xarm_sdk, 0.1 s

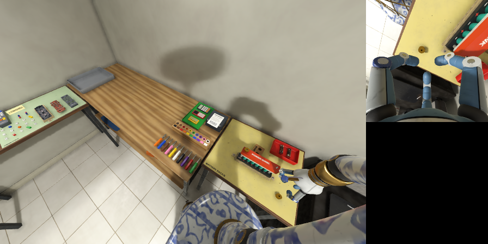R 378 -111 901, 0 0 -100, 100 4 0, 35, tips 0 -26 132, 22 12 133, -22 13 132. Base. Camera 1 196 1505, 51 38 -77, 59 -81 0
arm.set_servo_cartesian([377.8, -110.6, 901.2, 179.7, -0.3, 92.3])
arm.set_gripper_position(210)
arm.move_thumb(0.0, -26.0, 132.0)
arm.move_index(22.3, 12.4, 132.8)
arm.move_middle(-21.6, 12.7, 132.4)
base.move(0.0, 0.0, 0.0)

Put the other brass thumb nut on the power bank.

arm.set_servo_cartesian([370.9, -130.3, 857.0, 180.0, 0.5, 112.3])
arm.move_thumb(0.0, -26.1, 132.2)
arm.move_index(22.5, 12.6, 132.9)
arm.move_middle(-21.7, 12.9, 132.2)
base.move(-0.1, 0.0, 0.0)
